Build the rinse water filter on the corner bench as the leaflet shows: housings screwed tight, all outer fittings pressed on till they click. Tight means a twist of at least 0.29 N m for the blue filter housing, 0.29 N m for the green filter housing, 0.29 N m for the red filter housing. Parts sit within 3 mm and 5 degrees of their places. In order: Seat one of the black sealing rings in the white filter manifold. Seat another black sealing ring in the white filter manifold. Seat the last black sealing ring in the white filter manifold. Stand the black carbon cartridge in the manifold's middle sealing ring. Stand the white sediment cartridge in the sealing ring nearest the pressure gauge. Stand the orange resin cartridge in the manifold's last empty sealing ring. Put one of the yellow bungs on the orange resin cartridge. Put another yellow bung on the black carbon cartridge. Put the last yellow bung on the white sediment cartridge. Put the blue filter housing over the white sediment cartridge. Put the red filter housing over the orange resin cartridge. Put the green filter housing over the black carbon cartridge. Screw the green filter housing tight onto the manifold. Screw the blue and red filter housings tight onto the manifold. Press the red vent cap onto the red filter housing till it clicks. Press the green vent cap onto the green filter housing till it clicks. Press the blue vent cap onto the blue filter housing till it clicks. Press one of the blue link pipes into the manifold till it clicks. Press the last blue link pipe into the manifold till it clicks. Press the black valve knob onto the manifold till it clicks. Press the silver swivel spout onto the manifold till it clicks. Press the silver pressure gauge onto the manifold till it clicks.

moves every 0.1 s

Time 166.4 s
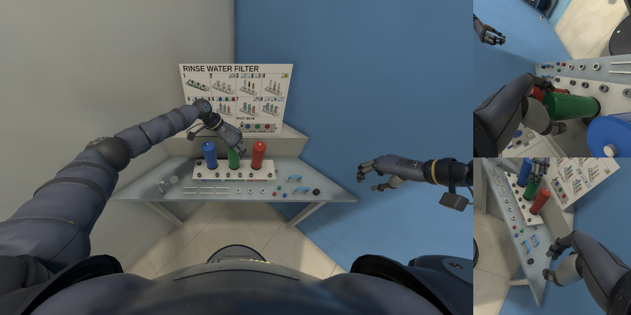C555 R609618303500600500439500579025t515527625i523566626m507567626r490541566l479539560e638528219 L502643358522594527424500565070t515496625i524411626m506411626r490460566l479461559e423586307 E500555

L500501499501480498500t500499500i500499500
L500502499501461496500t500495500i499501500m500503499r500500499l500500499e464501484
L499500498501459495500t500496500i500504500m500503500r500501500l501500500
L500498498501464494500t500495500i500502500m500503500r500500499
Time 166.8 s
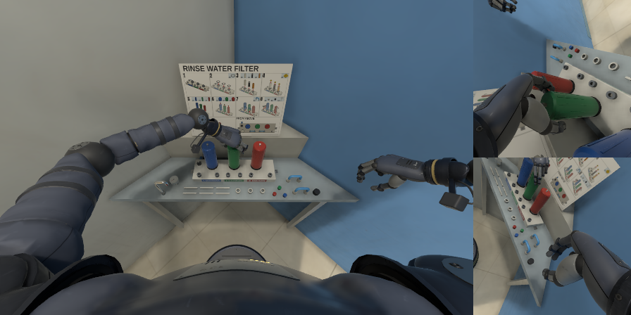C555 R609618303500600500439500579025t515527625i523566626m507567626r490541566l479539560e638528219 L501643359512593535403502526065t516493625i524412626m506413625r490460566l479461559e413586302 E500555

L502499499501468494500t499500500i500499500m500501500r500500501l500500501e486510487
L503500499500469495500t500497500i500501500m500502500
L503500500499467495500t500501500m501500500e500526485
L502499501499465494500t500501500
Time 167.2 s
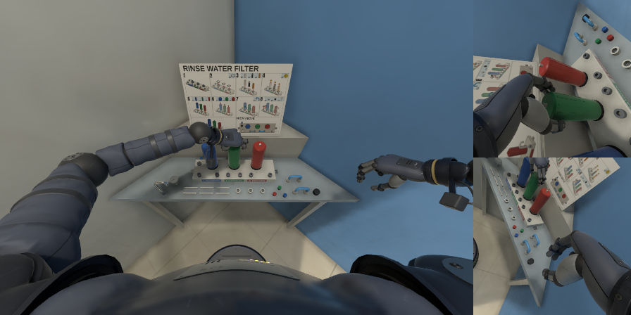C555 R609618303500600500439500579025t515527625i523566626m507567626r490541566l479539560e638528219 L502643358502592538402509484062t515491625i524413626m506415625r490460566l479461560e409592296 E500555

L501500501498461493500m500499500
L500499502497455492500
R500500500 L500500502496450491500
L501500503495448490500
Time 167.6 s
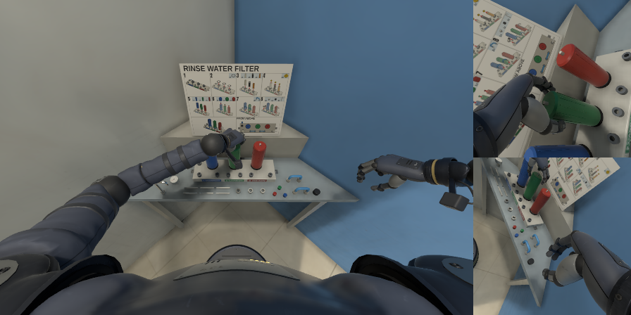C555 R609617303500600500439500579025t515527625i523566626m507567626r490541566l479539560e638528220 L502643359490595530439518423063t515492625i524414626m506414625r490460567l478461560e420609289 E500555

L500500503493448489500e549523496
L499500502492448489500e548511503
L498500502490448488500t500496500i500504500m500505500
L498500502489449487500
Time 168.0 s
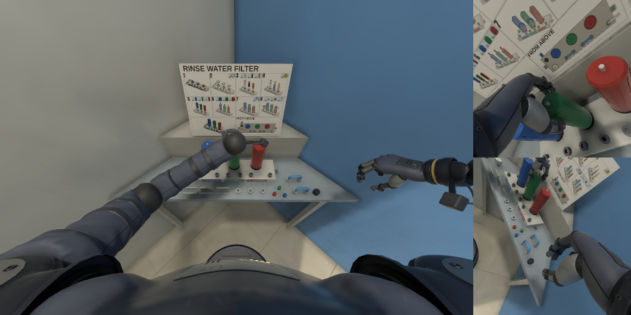C555 R609617303500600500439500579025t515527625i523566626m507567626r490541566l479539560e638528220 L502642359491599513505513401063t515492625i524414626m506414625r490460567l478461560e441616289 E500555

L499501500490460490500t500501500i500504500m500505500e540498504
L500501500495479496500t501501500i500505500m500505500
L500500500t500502500m500505500
Li500505500m500505500
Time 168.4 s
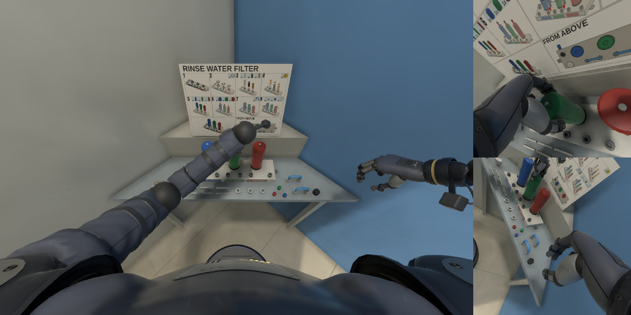C555 R609618303500600500439500579025t515527625i523566626m507567626r490541566l479539560e638528219 L501643359500600500551500414056t515492625i524421626m506421626r490460567l478461560e451616290 E500555

Li500505500m500500499
L500500499499500500500i500501500m500501500
Lt500495500i499502499m500503499r500500499l500500499
Lt501488499i499505499m500506499r500500497l501500497
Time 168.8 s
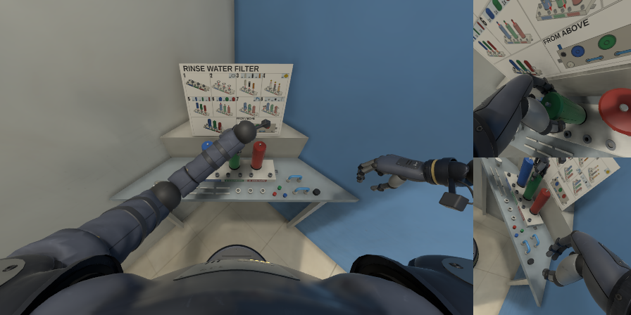C555 R609618303500600500439500579025t515527625i523566626m507567626r490541566l479539560e638528219 L502643359500600500551500414055t515492625i524422626m506422625r490460566l478461560e452615290 E500555

L501500499500510500500t501482499i499509499m500509498
L501500499500531500500i499510499m500509498r500500497l501499497
L500500500500546500500t501483498i499512498m500511497r500500497l501499497
L500501499500552499500m500511498r500500497e453493500
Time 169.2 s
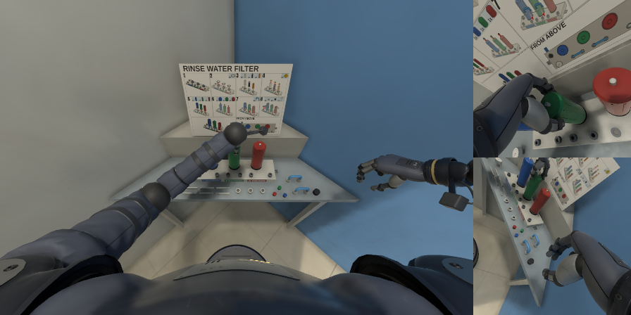C555 R609618303500600500439500579025t515527625i523566626m507567626r490541566l479539560e638528220 L502643359500600499513500401051t515489625i524423626m506423625r490460562l479460556e441616289 E500555

L501501499500553499500r500500497l500500498
L501501499500552499500r500500497l500500498
L500500499500552499500
L499501499500551499500t500482498i499510499r500499497l500499498
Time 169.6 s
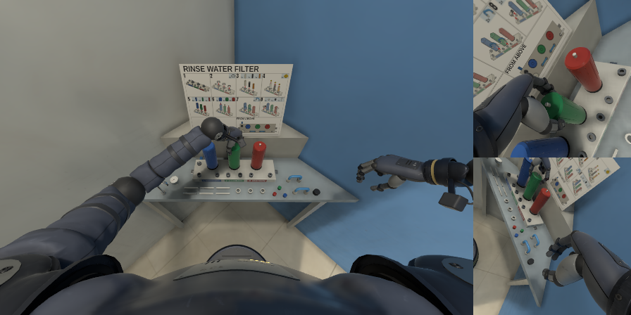C555 R609618303500600500439500579025t515527625i523566626m507567626r490541566l479539560e638528219 L502643359499600500446499416051t515489624i524424625m506424625r490460559l479460554e425609292 E500555

L499501499500550499500
L499501499499550500500
L499501499499550500500r499499499l500499499
L499501500499551500500
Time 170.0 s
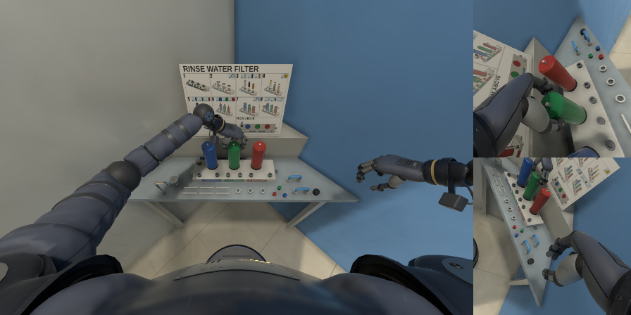C555 R609618303500600500439500579025t515527625i523566626m507567626r490541566l479539560e638528220 L502643359499600500401499486051t515489624i524424626m506424625r490459557l479459552e426600300 E500555

L499501500499552500500
L499501500500553500500t499482498r500499499
L499500500500546500500
L499500500499526500500
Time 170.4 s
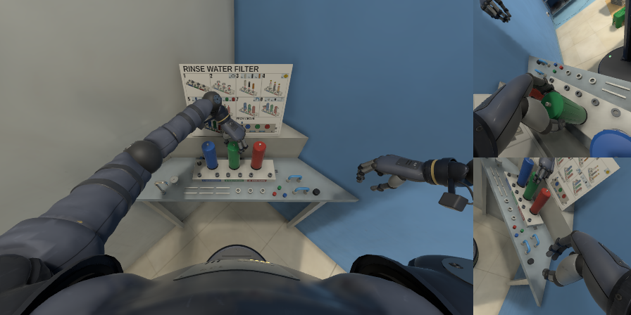C555 R609618303500600500439500579025t515527625i523566626m507567626r490541566l479539560e638528220 L502643359500600500418500558051t516489625i524424626m506424625r490458556l478458551e444590309 E500555

hold
hold
L500500500500501501500t498484498i499509498m500508498
Lt499493499i499504499m500504499
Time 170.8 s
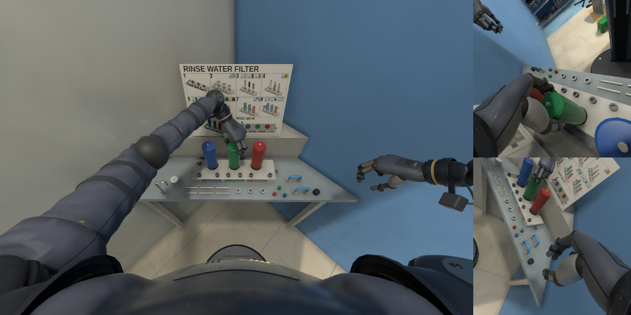C555 R609618303500600500439500579025t515527625i523566626m507567626r490541566l479539560e638528220 L502643358500600500423500564051t516489624i524424626m506424626r490458556l478458551e448588310 E500555

L500500501500501500500t501500500i500499500m500499500
L500500501500497500500t500502500i500498500m500498500
L500500501500478500500t500503500i500497500m500497500
L499501501500458500500t500504500i500496500m500496500
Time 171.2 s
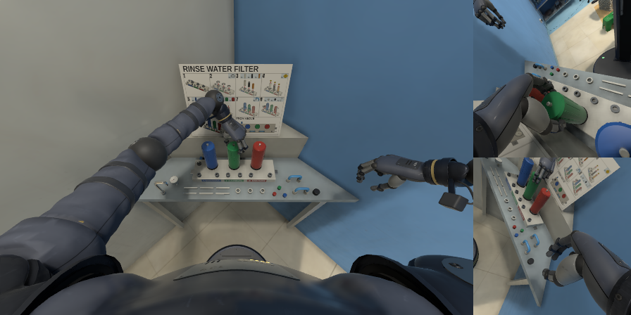C555 R609618303500600500439500579025t515527625i523566626m507567626r490541566l479539560e638528220 L502643359500600500419500559055t516492624i524422625m506422626r490458556l478458551e443591309 E500555

L497500500500449500500t500505500i500492500m500492500r500502502l500501502
L498499499500448500500t499502500i500494500r500502506l500501503
L500499499500448499500t499498500l501503504
L501500500500449499500l501501505e481524476
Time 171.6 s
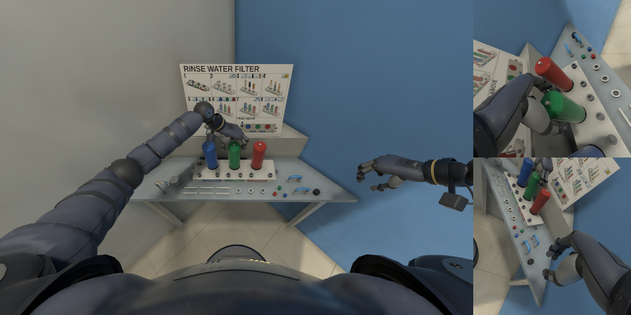C555 R609618303500600500439500579025t515527625i523566626m507567626r490541566l479539560e639528220 L502643359499600500402499478066t515495624i524414625m506414626r490460561l478460554e426601299 E500555

L501500500500450500500r500500502l500500503
L501500501500450500500r500500502l500500503e504522482
L500500501501449500500r500500502
L499500500501448500500r500500502
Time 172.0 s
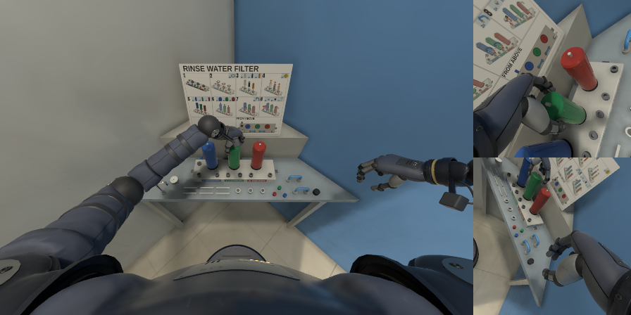C555 R609618303500600500439500579025t515527625i523566626m507567626r490541566l479539560e638528219 L502643359500600499445500417064t515493624i524414625m506414626r490460564l478461558e427611290 E500555

L499500500500447501500r500500502l500500501e531514496
L500500500500447501500t500497500i500502500m500503500r500500502
L500501500500448501500t500495500i500505500m500505500
L500501500499449501500t500495500e548501503
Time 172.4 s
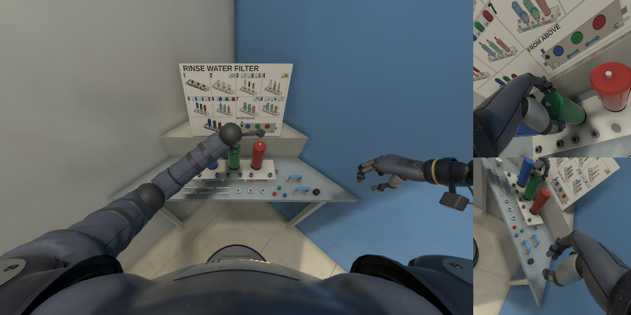C555 R609617303500600500439500579025t515527625i523566626m507567626r490541566l479539560e638528219 L502643359502600500521500402060t515491624i524416625m506416626r490460566l478461559e443616289 E500555

L500500499499465502500t499500500i500505500m500505500
L499499499500485502500t500501500i500505500m500505500
Li500505500m500505500
L499501500i499505500m501500500
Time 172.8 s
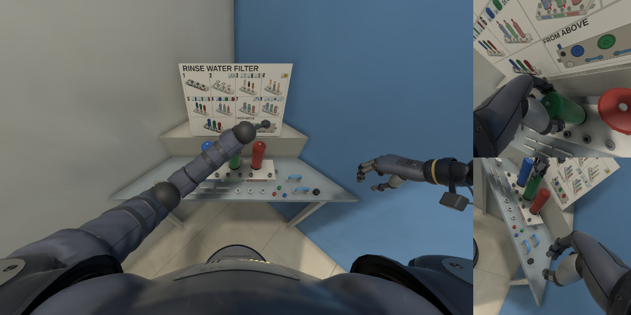C555 R609618303500600500439500579025t515527625i523566626m507567626r490541566l479539560e638528219 L501643359500600500551500414055t515491624i524422626m506422626r490460566l478461559e451616290 E500555

Lt500494500i499502500m500502499r500500499l501500500
L501500499t501486499i499504499m500505498r500500497l501500498
L500500499t501480498i499507499m500508498
L500500499500501500500t501482498i499509499m500508498r500500497l501500497
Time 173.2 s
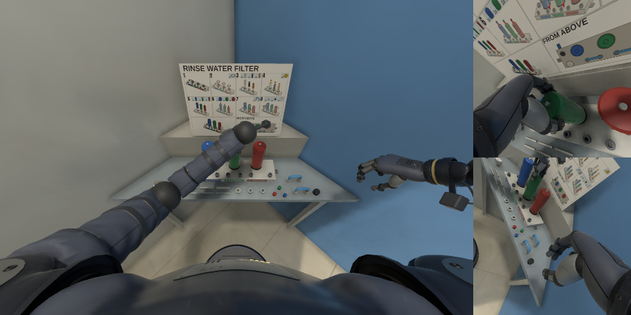C555 R609617303500600500439500579025t515527625i523566626m507567626r490541566l479539560e638528220 L501643359500600500550500414051t515488624i524422625m506422625r490460564l479461558e452616290 E500555

L500500500500517500500t501482498i499511499m500510498r500500497
L500500500499539500500l501500498
L500500500499550500500r500500497l500500498e452496499
L501501500500552499500l500500498
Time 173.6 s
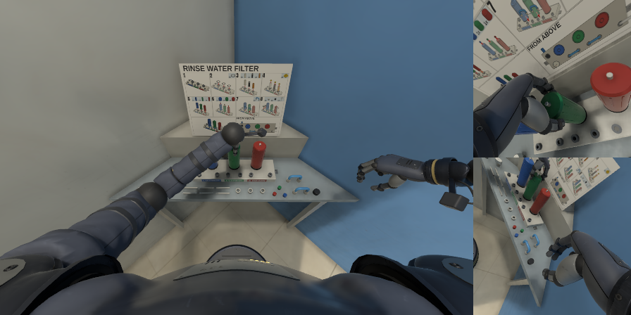C555 R609617303500600500439500579025t515527625i523566626m507567626r490541566l479539560e638528220 L502643359499600499515499401051t515488624i524422626m506423625r490460561l479461555e439615290 E500555

L501501499500553499500
L501501499500553499500r500499497l500499498
L501501499499552499500
L500501499499550499500
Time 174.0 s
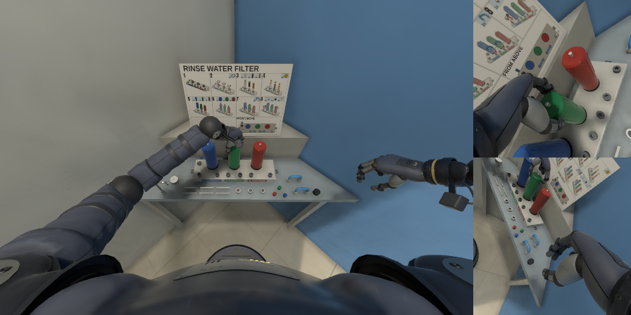C555 R609617303500600500439500579025t515527625i523566626m507567626r490541566l479539560e638528220 L502643359499600500432499427051t515488624i524423626m506423625r490459558l479460553e425608292 E500555

L500501499500549499500i499510498r500499499l500499499
L499501499500549499500e506478520
L499501500499549500500
L500501500499550500500t500482498r499499499l500499499
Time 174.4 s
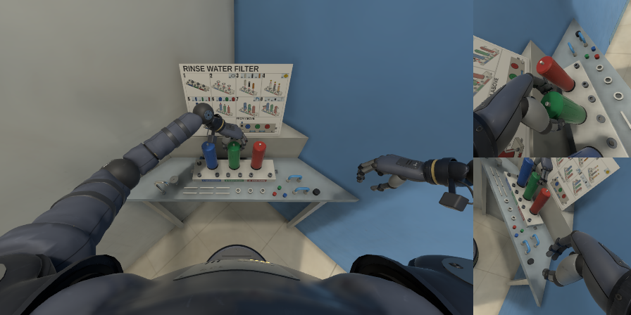C555 R609618303500600500439500579025t515527625i523566626m507567626r490541566l479539560e638528220 L502643359500600500400500492051t516488624i524423625m506423625r490459557l478459552e427599301 E500555

L500501499499552500500
L499501499500553500500e549469526
L499500500500541500500
L500500500499520500500
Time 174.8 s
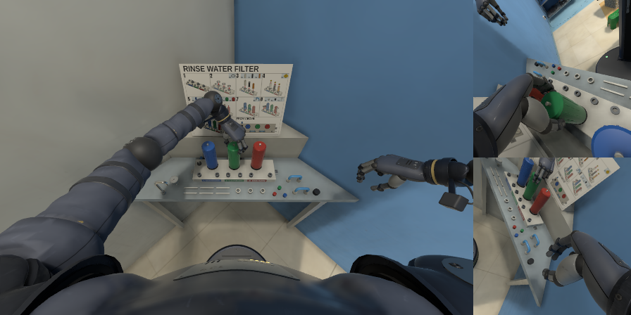C555 R609618303500600500439500579025t515527625i523566626m507567626r490541566l479539560e638528220 L502644359500600500417500555051t516488624i524423625m506423625r490458556l478458551e444588310 E500555

Lt498481497r500499500
hold
L500500500
Lt499491499i500505499m500504499
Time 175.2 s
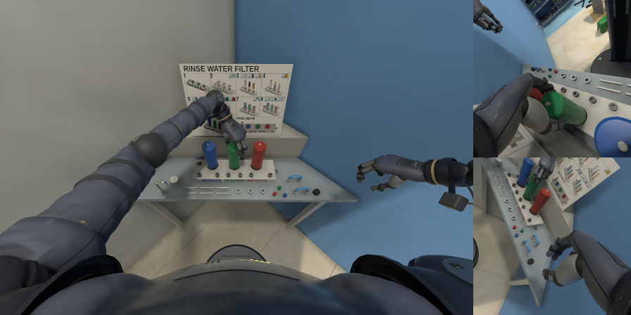C555 R609618303500600500439500579025t515527625i523566626m507567626r490541566l479539560e638528220 L502644359501600500423501563051t515488624i524423625m506423625r490457556l478458551e447587311 E500555

R501500500 L501500500500501500500t501500500i500501500m500501500r500501500
Lt501502500i500498500m500499500
Lt500502500i500497500m500497500
L499500501500489501500t500503500i500496500m500496500
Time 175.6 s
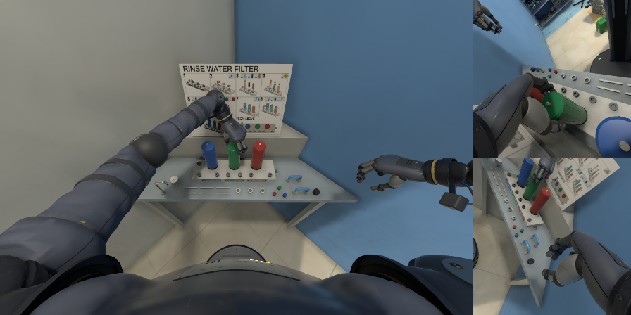C555 R609618303500600500439500579025t515527625i523566626m507567626r490541566l479539560e638528220 L502644359501600500423501564055t516491624i524421625m506422625r490458556l478458551e447587311 E500555

L500501501500467501500t500504500i500493500m500493500r500501502l500501501
L498501500500452500500t499502500m500494500r500503503l501503503
L497499499500448499500t499499500i499497500r500501506l500501504
L499499499500449499500l500501503
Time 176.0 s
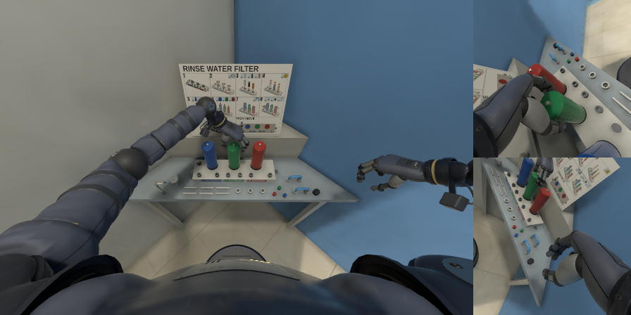C555 R609618303500600500439500579025t515527625i523566626m507567626r490541566l479539560e638528219 L502644359499600499400499507065t516494624i524414625m506415625r490460560l478460554e429596303 E500555

R500500500 L500499500500452499500r500500503l500499504
L501500501500454500500r500500502l501501504e482515482
L501500501500454500500r500500502l501501504
L501500500501454500500r500500502
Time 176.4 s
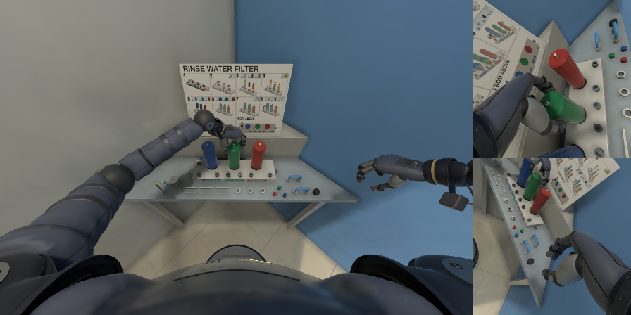C555 R609618303500600500439500579025t515527625i523566626m507567626r490541566l479539560e638528220 L502644359500600499420499440063t515493624i523415625m506414625r490460564l479461558e421603296 E500555

L499500500501452500500r500500502
L499500500500449500500r500500502
L500500500500447501500
L500500500500447501500t500496500i500504500m500503500
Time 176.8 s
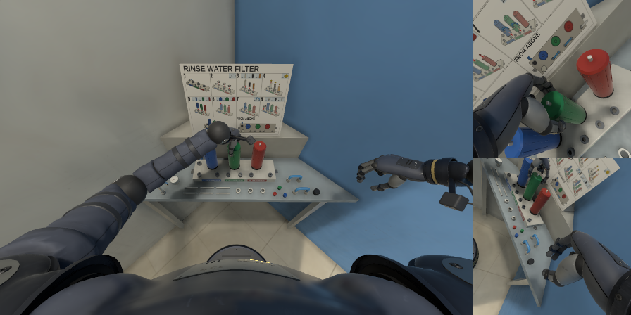C555 R609617303500600500439500579025t515527625i523566626m507567626r490541566l479539560e638528220 L502643359501600500483500401063t515492624i523415625m506414625r490460566l479461560e431611292 E500555

L500501500499447501500t500494500i500505500m500505500
L500501500499450501500i500505500m500505500
L500500499500467501500t500499500i500505500m500505500
L499500499500487502500t500501500i500505500m500505500
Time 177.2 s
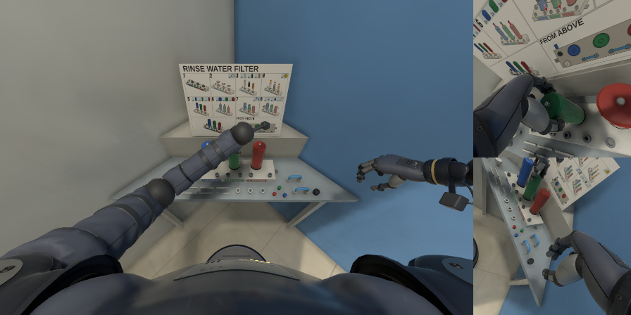C555 R609618303500600500439500579025t515527625i523566626m507567626r490541566l479539560e638528220 L502643359502600500545499411055t515489624i523420625m506419625r490460566l479461560e448614292 E500555

Li500505500m500505500
Lt501496500i500501500m500501500
L500501499499500500500t501487499i500502500m500502499r500499498l500500498
Lt501480498i499505499m500505498r500500497l501500497
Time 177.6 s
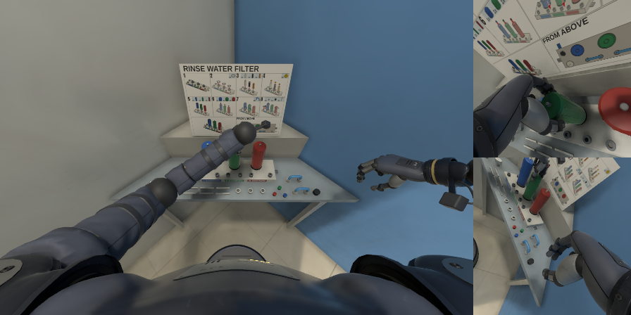C555 R609618303500600500439500579025t515527625i523566626m507567626r490541566l479539560e638528219 L502643359500600500550500414054t515491624i524422625m506422626r490460566l479461560e449614292 E500555

Lt501481498i499507499m500507498r500500497
L500500500500502500500t501481498i499510499m500509498r500500497l501499497e496498502
L499500501500519500500i499511499m500510498r500500497e479498501
L500501501500540500500r500500497l500500498
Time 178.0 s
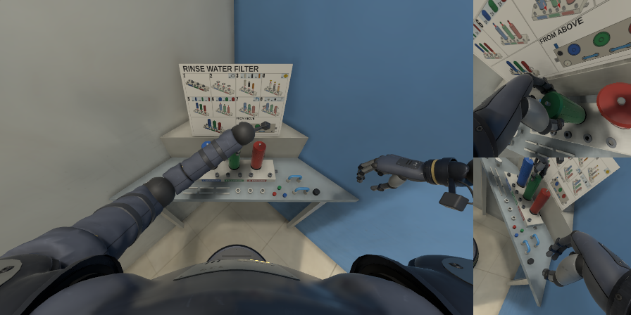C555 R609618303500600500439500579025t515527625i523566626m507567626r490541566l479539560e638528220 L501644359500600500540500408051t514488624i524422625m506422625r490460562l479460555e445613292 E500555

L500501500500551500500m500509498r500500497l500500498
L501501500500553500500e454489501
R500500500 L501501500500553499500m500508498r500499497l500499498
L501501499499553499500
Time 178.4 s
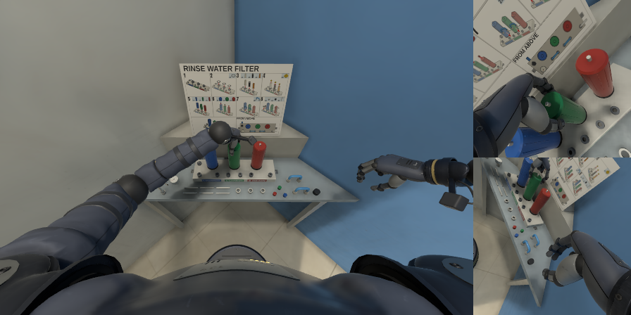C555 R609617303500600500439500579025t515527625i523566626m507567626r490541566l479539560e638528220 L502643359499600500464500407051t515488624i524422626m506423625r490460559l479460553e427609293 E500555

L501501499500550499500
L500501500500547499500r500499499l500499499
R500500500 L500501499500546499500
L500501500500546499500
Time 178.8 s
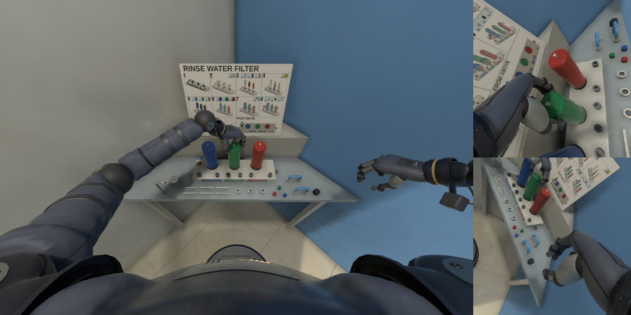C555 R609617303500600500439500579025t515527625i523566626m507567626r490541566l479539560e638528219 L502644359499600500415499447051t515488624i524422626m506423625r490459557l478459552e421600297 E500555

L500501500499547500500r499499499l500499499
L500501500499549500500
L500501499500552499500e539477524
L500501499500553499500
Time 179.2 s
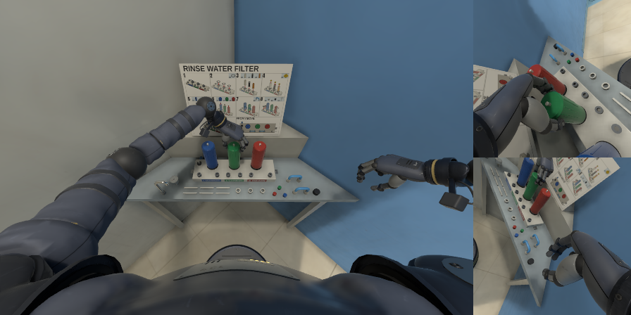C555 R609618303500600500439500579025t515527625i523566626m507567626r490541566l479539560e638528220 L502644359500600500404500527051t515488624i524422626m506423625r490458556l478458551e433593306 E500555

L500501500500545500500
L500500499500524500500
hold
Lt499481497r500499500
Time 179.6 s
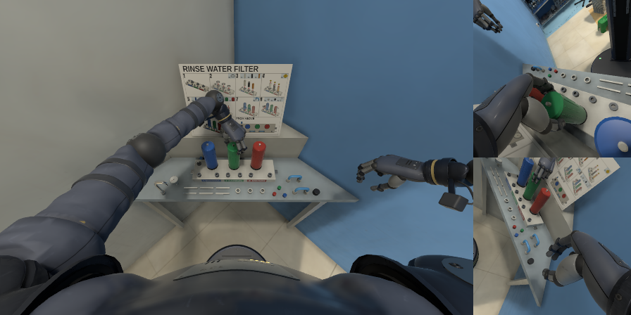C555 R609618303500600500439500579025t515527625i523566626m507567626r490541566l479539560e638528219 L502644358501600500423501563051t516488624i524423626m506423625r490458556l478458551e445587311 E500555

L500500500
hold
hold
L501500500500501500500t499488499i500506499m500505499
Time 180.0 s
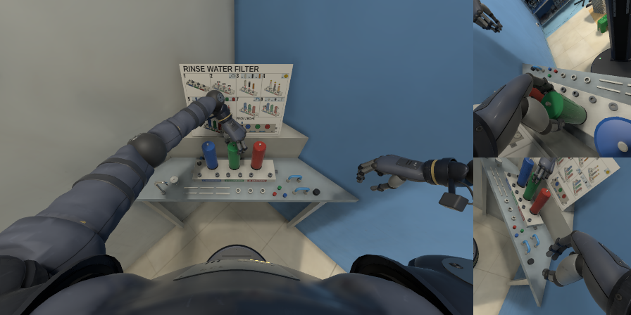C555 R609618303500600500439500579025t515527625i523566626m507567626r490541566l479539560e638528220 L502644359500600500422500563051t515488624i524423626m506423625r490457556l478458551e446586311 E500555

L500501500t500498500i500501500m500501500
L500501500500501500500t500501500i500499500m500499500
L500501500500497500500t500502500i500497500m500497500
L500501501500478501500t500503500i500496500m500496500
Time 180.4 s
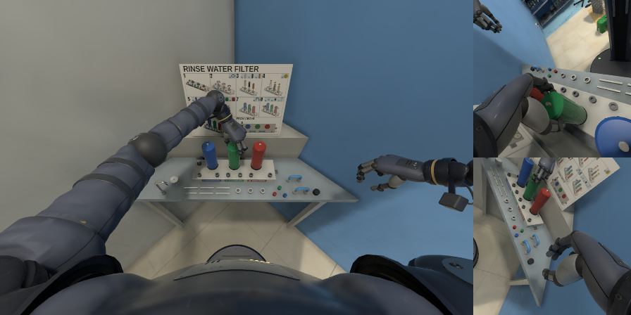C555 R609618303500600500439500579025t515527625i523566626m507567626r490541566l479539560e638528220 L502644359500600500422500563055t515491624i524421626m506421625r490457556l478458551e446587311 E500555

L499501501500458501500t500504500i500493500m500493500r500501501l500501501e451519486
L498499500500450499500r500500503l501503503
L498499499500450499500t500501500r500502506l501503504
L500499499500452499500t500499500r500501503l501501505
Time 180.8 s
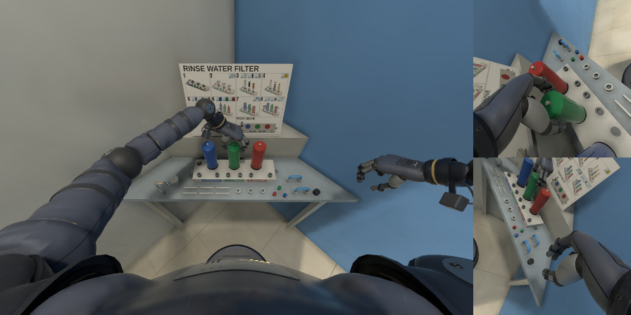C555 R609617303500600500439500579025t515527625i523566626m507567626r490541566l479539560e639528219 L502644359499600500400499499065t515494624i524414626m506415625r490458559l478461553e427594303 E500555

L501499500500455499500t500498500r500503504l500500503e476513483
L501500501500456499500r500502503l500500502
L501500501500456500500r500501503l500500502
L500500500500456500500r500500502
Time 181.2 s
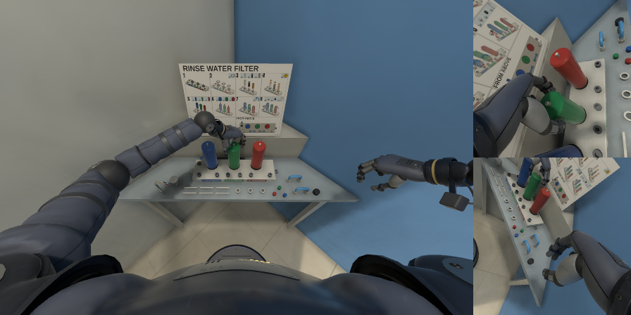C555 R609617303500600500439500579025t515527625i523566626m507567626r490541566l479539560e638528219 L502644359500600499418499443063t515493624i524414626m506414625r490461563l478461557e419599297 E500555

L499500500500453500500l501500502
L499500500500449501500r500499502
L500499500500447501500
L501500500500447501500t500495500i500504500m500505500l500500501
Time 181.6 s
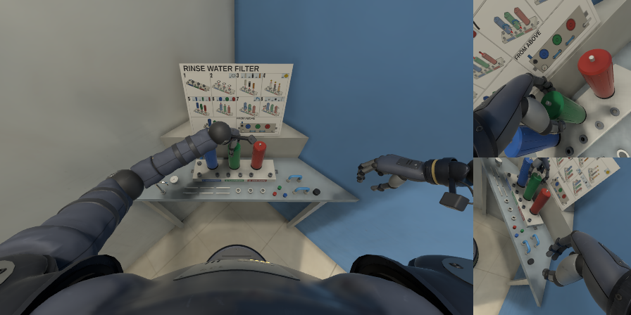C555 R609617303500600500439500579025t515527625i523566626m507567626r490541566l479539560e638528220 L502644359501600499487499401063t515493624i524414626m506414625r490460566l479461559e429607295 E500555

L500501500500447501500
L499501499500452501500t500495500i500505500m500505500
L499500499500471502500t500501500i500505500m500505500
L500500500499490502500t500501500i500505500m500505500
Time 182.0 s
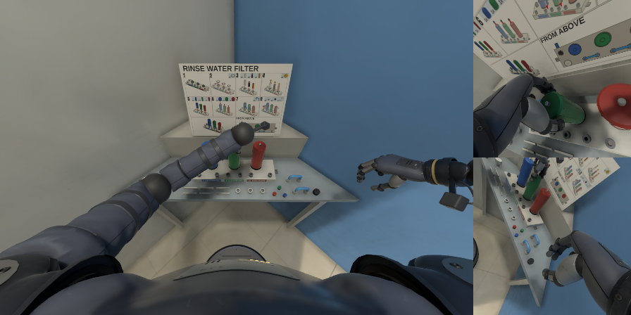C555 R609618303500600500439500579025t515527625i523566626m507567626r490541566l479539560e638528220 L501644359501600501549500413055t515490624i524420626m506420625r490460566l479461560e445611294 E500555

L499500500499498501500i500505500m500505500
Li500505500m500499500
L500500499t501495500i499502500m500502500
L501500499t501488499i499504499m500505499r500500498l500500498
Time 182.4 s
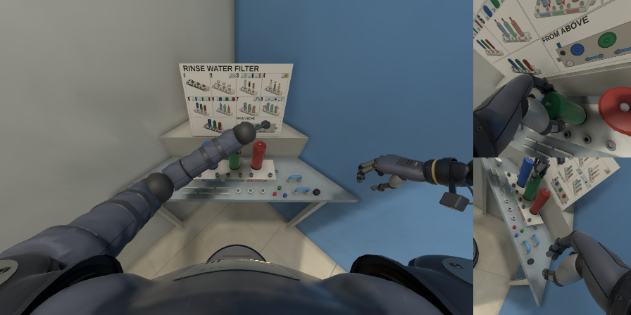C555 R609617303500600500439500579025t515527625i523566626m507567626r490541566l479539560e638528219 L502644359500600500550500414054t515491624i524423626m506422625r490460566l479461560e447611295 E500555

Lt501481498i499507498m500508498r500500497l501500497
L500500499500505500500t501482498i499509498m500509497
L500500500500524500500t501482498i499511498m500510497r500500497l501499497e475497501
L501500500500543500500t501482498i499511499m500510498r500500497
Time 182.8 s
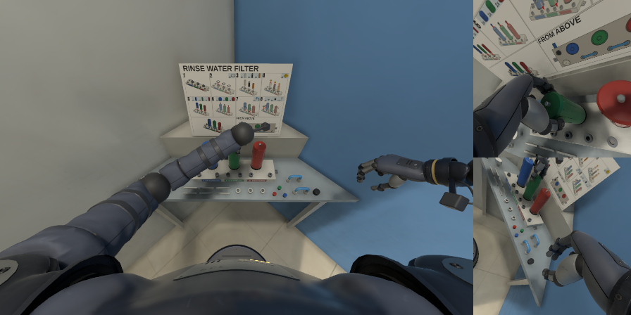C555 R609618303500600500439500579025t515527625i523566626m507567626r490541566l479539560e638528219 L501644359500600500536500407051t515489624i524423625m506423625r490460563l479460557e442610295 E500555

L501500500500551499500l500500498
L501500499500552499500r500500497l500500498e456486500
L501501499500553499500
L501501499499552499500r500499497l500499498
